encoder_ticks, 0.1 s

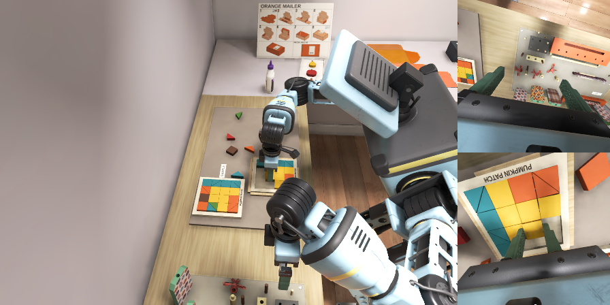R joints 109 23 -81 102 80 -96 78, 478 -61 848, 0 1 -100, 1 100 1, 35. L joints 161 66 -100 93 108 -116 30, 451 435 1124, 0 0 -100, 0 100 0, 110. Torso joints 358. Base. Camera 502 810 1831, 11 -70 -70, -99 -11 -4
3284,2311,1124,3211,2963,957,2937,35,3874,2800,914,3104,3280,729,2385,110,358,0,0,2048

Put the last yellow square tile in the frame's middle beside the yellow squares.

3284,2311,1124,3211,2963,957,2937,45,3874,2800,914,3104,3280,729,2385,110,358,0,0,2048
